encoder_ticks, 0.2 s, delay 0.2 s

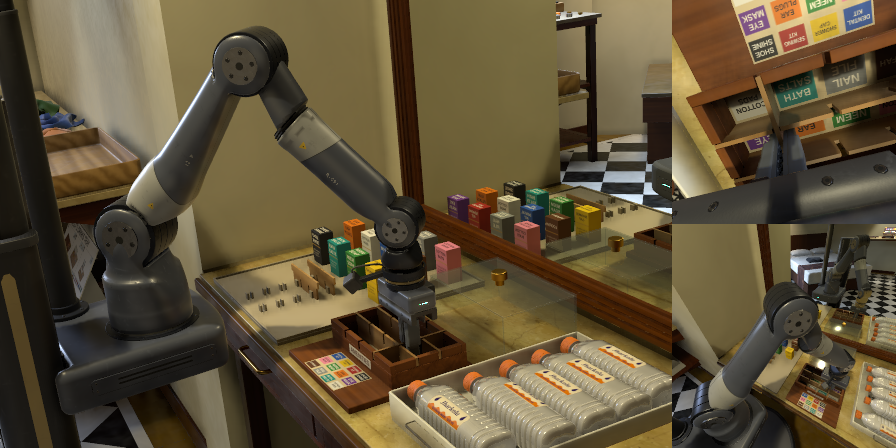R joints 45 47 89 0 44 -41, 387 -322 32, 0 1 -100, 7 100 1, 3. Torso joints 366. Base. Camera -308 -1479 700, 43 85 -31, 87 -48 -10
2556,2586,3059,2053,2548,1583,3,366,0,0,2048

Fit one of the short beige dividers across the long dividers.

2555,2586,3062,2051,2540,1585,16,366,0,0,2048
